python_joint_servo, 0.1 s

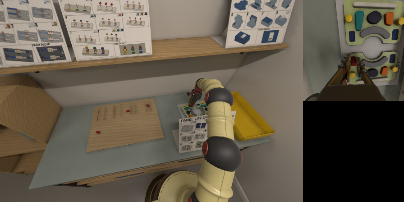R joints 4 49 22 55 0 54 64, 790 -58 42, 0 0 -100, -93 -37 0, 18. Torso joints 257. Base. Camera 57 206 904, 62 12 -77, 19 -98 0
arm.servo_j([0.078, 0.852, 0.384, 0.952, 0.001, 0.944, 1.113])
arm.gripper.move(0.018)
torso.move(0.257)
base.move(0.000, 0.000, 0.000)

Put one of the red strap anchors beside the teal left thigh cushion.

arm.servo_j([0.078, 0.856, 0.385, 0.951, 0.001, 0.941, 1.114])
arm.gripper.move(0.008)
